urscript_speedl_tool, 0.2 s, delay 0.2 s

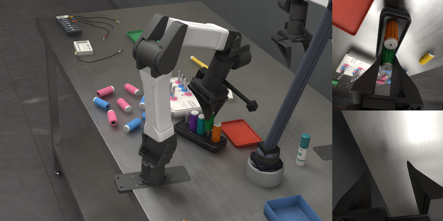R 485 796 1676, 4 100 -1, -94 3 -34, 75. L 169 828 1358, -25 94 23, -67 0 -75, 24. Camera 923, 2 51 86, 100 -5 0

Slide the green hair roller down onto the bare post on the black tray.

speedl(in_tool([0.000, 0.000, 0.000, 0.00, 0.00, 0.00]), a=5) # right
rq_move(0) # right
speedl(in_tool([0.021, 0.000, 0.057, 0.00, 0.00, 0.00]), a=5) # left
rq_move(187) # left
